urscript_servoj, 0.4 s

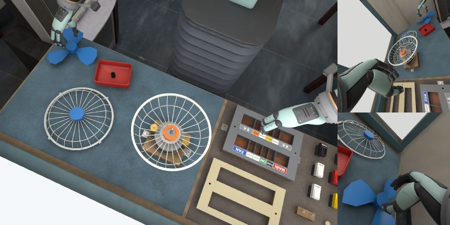R joints 67 96 -122 117 4 -40 137, 331 -469 70, -1 1 -100, 95 -31 -1, 46, tips 13 10 105, 20 69 105, 6 69 105. L joints 84 83 -89 122 99 -39 15, 434 202 252, 0 0 -100, -61 79 0, 22, tips 12 -22 105, 20 -57 106, 5 -57 105. Torso joints 298. Base. Camera 714 -15 756, -38 -5 -93, -38 92 11
servoj([1.1648, 1.6803, -2.1280, 2.0440, 0.0628, -0.6904, 2.3881]) # right
rq_move(110) # right
set_thumb([0.013, 0.010, 0.105]) # right
set_index([0.020, 0.069, 0.105]) # right
set_middle([0.006, 0.069, 0.105]) # right
servoj([1.4596, 1.4546, -1.5489, 2.1230, 1.7262, -0.6876, 0.2625]) # left
rq_move(185) # left
set_thumb([0.012, -0.022, 0.105]) # left
set_index([0.020, -0.057, 0.106]) # left
set_middle([0.005, -0.057, 0.105]) # left
set_torso([0.298])
set_base([0.000, 0.000, 0.0000])

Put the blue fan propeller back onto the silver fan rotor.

servoj([1.1232, 1.6616, -2.1137, 2.0146, 0.0141, -0.6882, 2.4349]) # right
rq_move(109) # right
servoj([1.4601, 1.4549, -1.5491, 2.1241, 1.7250, -0.6882, 0.2643]) # left
set_base([0.000, 0.000, 0.0001])
